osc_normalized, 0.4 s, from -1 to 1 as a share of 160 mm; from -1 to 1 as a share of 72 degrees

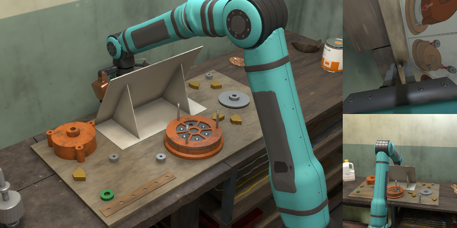R 801 44 27, 0 0 -100, -100 0 0, 20. Camera -311 791 841, 64 -55 -54, -65 -76 0

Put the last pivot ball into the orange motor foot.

[0.004, 0.000, -0.003, 0.000, 0.000, 0.000, 0.94]
